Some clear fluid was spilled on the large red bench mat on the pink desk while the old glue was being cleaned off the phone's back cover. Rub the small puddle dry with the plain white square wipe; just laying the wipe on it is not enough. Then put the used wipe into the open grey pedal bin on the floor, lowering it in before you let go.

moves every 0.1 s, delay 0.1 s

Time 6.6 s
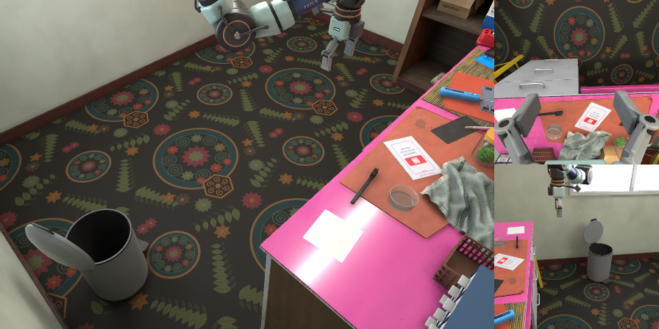C548 R566642468500600500571500570096e494608455

hold
R500503500
R500510500e500509500
R500518500e500518500
R499524500e500524500
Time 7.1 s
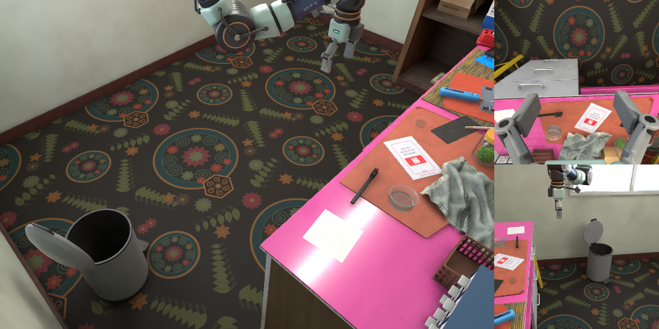C548 R566646468500600500571500570096e494612455

R500525500e499523500
R500523500e500522500
R500516500e501520500
hold
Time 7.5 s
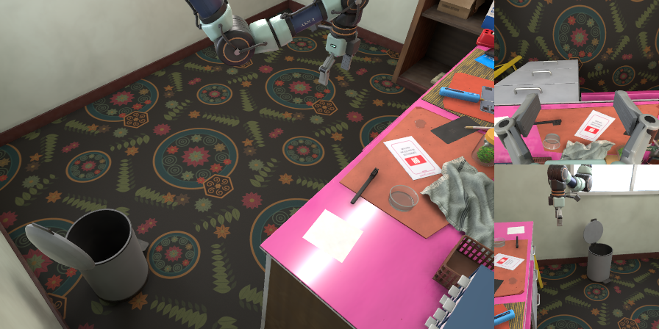C548 R566655468500600500571500570096e494621455

hold
hold
hold
hold
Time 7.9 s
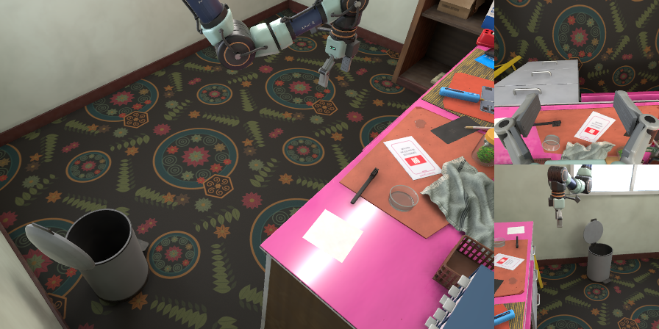C548 R566655468500600500571500570096e494621455

R499503488500500500496
R498505475500499500488
R496508458
R495509449500499500489
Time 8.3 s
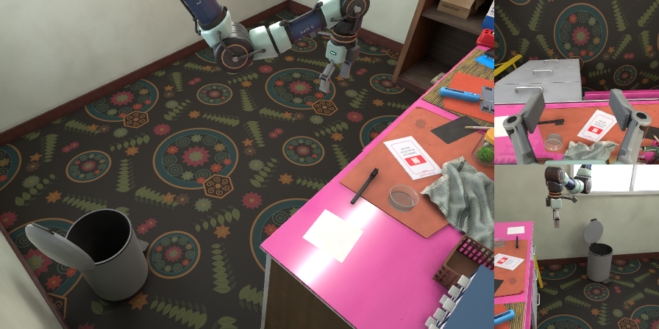C548 R565658456500600500570499571083e492623451

R495510445500499500500
R495510443499498500489
R495510443499498500500
R495510443499498500489
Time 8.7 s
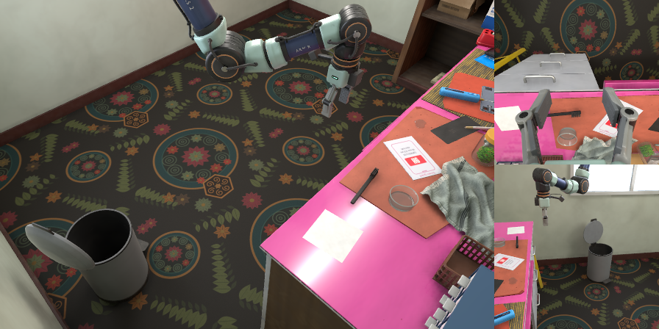C548 R563661436500600501569499573068e489624443

R495510443
R495510442499499500489
R495510443499499500500
R495511442499498500490
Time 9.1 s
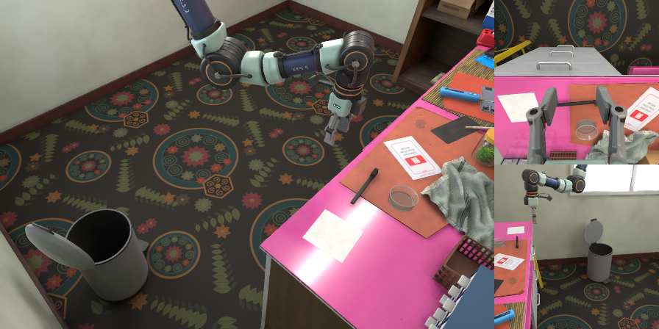C548 R560665413500600501567499574052e489624435

R496511443
R496512443499498500494
R496515443
R495518445499499500500
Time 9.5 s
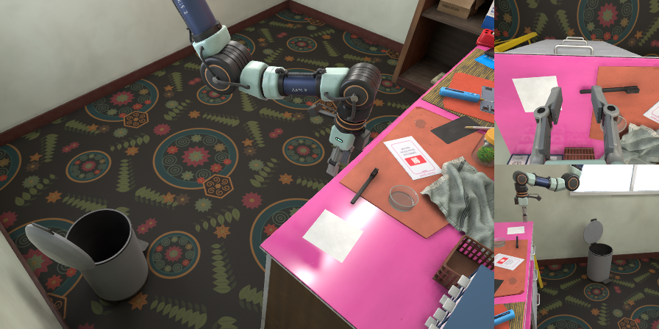C548 R558672387500600501565499576041e492620426

R495522447499499499500
R496523451499498499500
R497520461
R499514473
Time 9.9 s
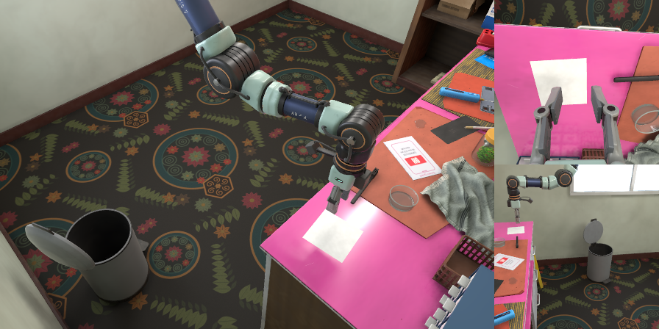C548 R556680370500600501564499577041e495615416

R500508486
hold
hold
R500500501
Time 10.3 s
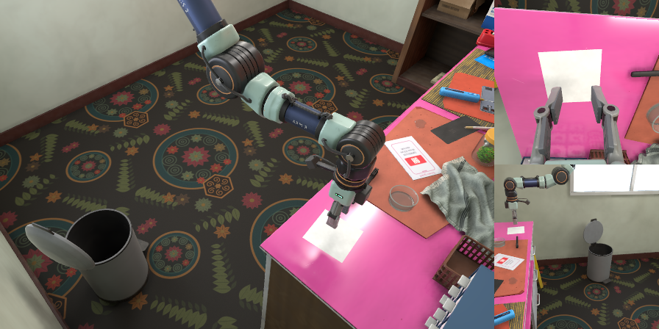C548 R556682367500600500564499577041e496613413

B501500500
B508501500
B518502500
B523502500
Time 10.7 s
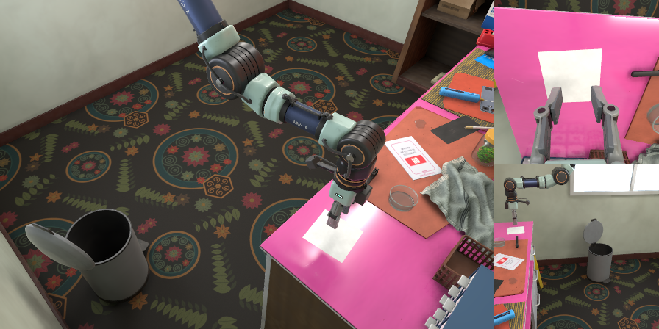C548 R558682365500600500564500577041e498614412

B516502500
hold
hold
hold
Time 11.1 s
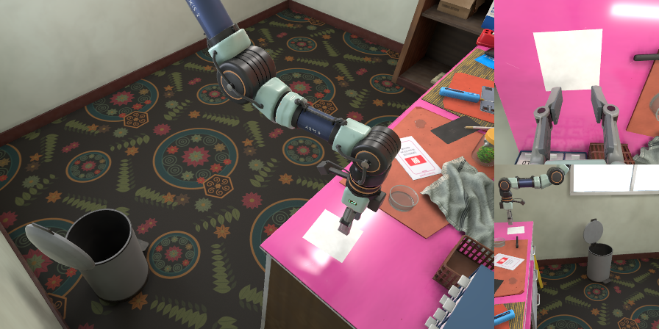C548 R562682362500600500564500577041e502613409

hold
hold
R495506502
R491513503
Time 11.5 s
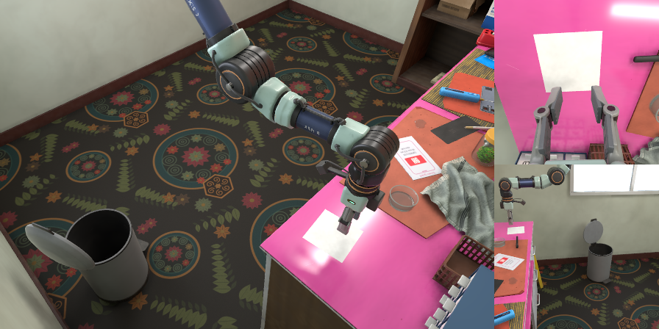C548 R561682362500600500564500577041e501614409

R487521505
R488525504
R491523503
R496518501
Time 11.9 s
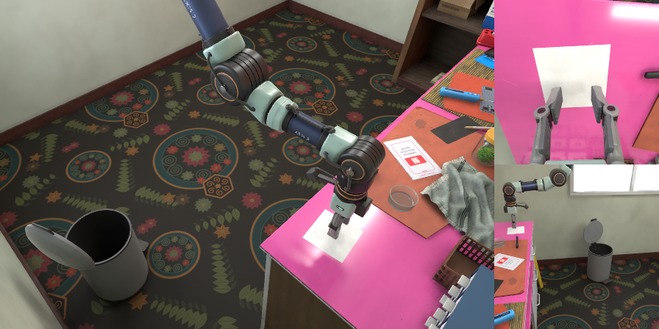C548 R556691364500600500564500577041e498616411

R499514500
R500511500
R500507500
R500502500
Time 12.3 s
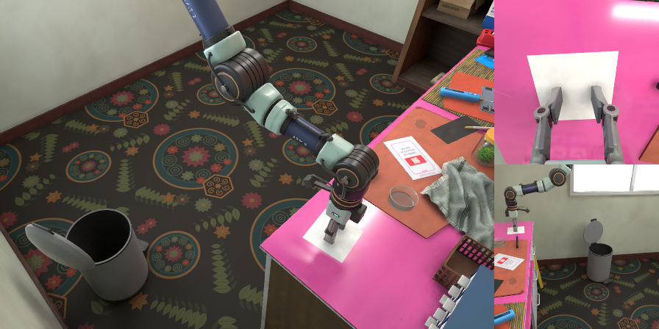C548 R556696364500600500564500577041e499615410

R499502501500499500497
R499502501500499500496
R499502501500500500490
R499502501500500500490
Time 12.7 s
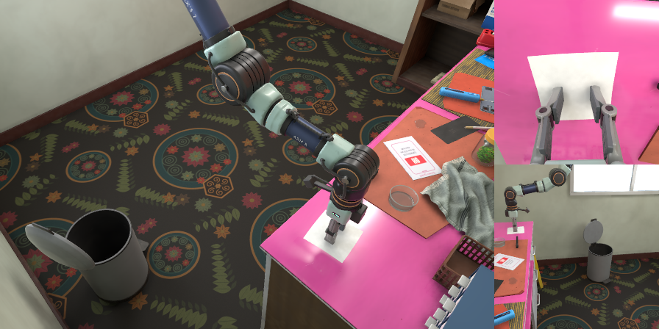C548 R556696364500600500564500577032e499615410

R499502501500500500490
R499502501501500500490
R499503501501500500490
R499503501500500500491
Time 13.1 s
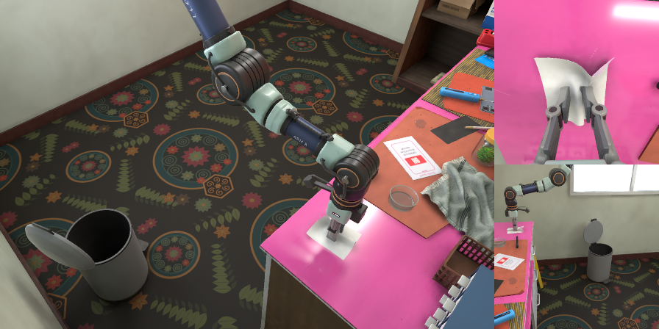C548 R556696364500600500564500577014e499615410

R499502502500500500493
R499502502500500500495
hold
hold
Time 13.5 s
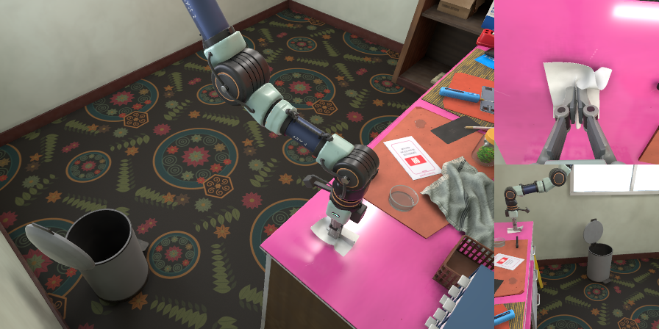C548 R556696364500600500564500577002e499616410

hold
hold
hold
hold
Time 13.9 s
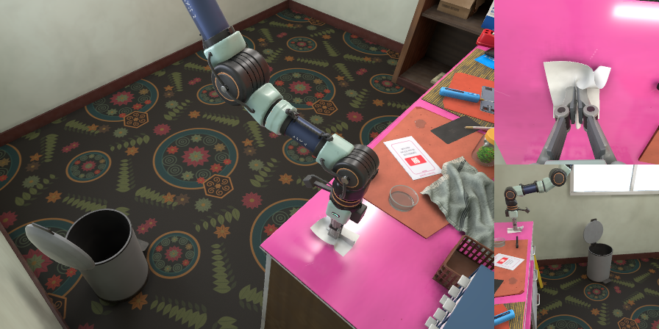C548 R556696364500600500564500577002e499616410

hold
hold
hold
hold
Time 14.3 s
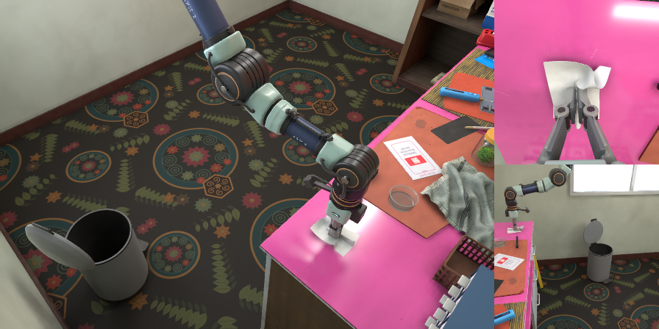C548 R556696364500600500564500577002e499616410

hold
hold
hold
hold
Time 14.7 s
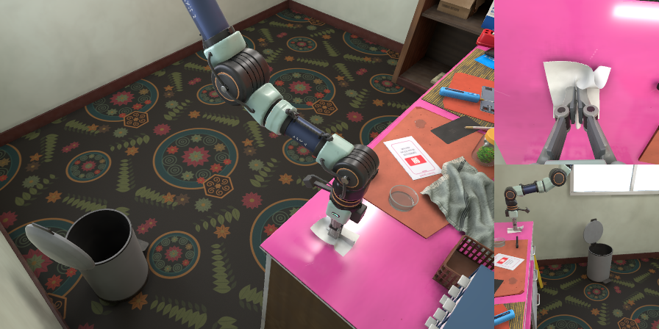C548 R556696364500600500564500577002e499616410

hold
hold
hold
hold
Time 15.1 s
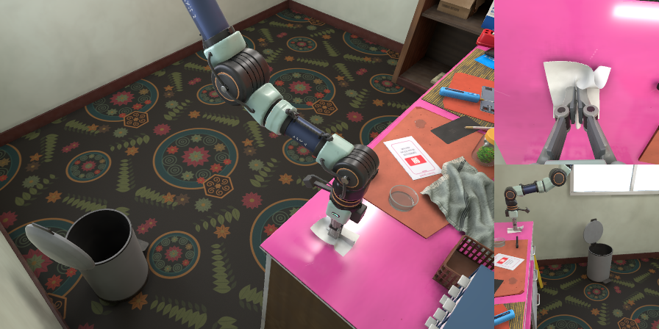C548 R556696364500600500564500577002e499616410

hold
hold
hold
hold
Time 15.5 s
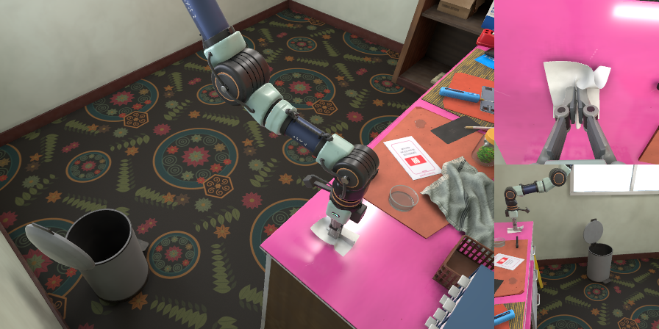C548 R556696364500600500564500577002e499616410

hold
hold
hold
hold
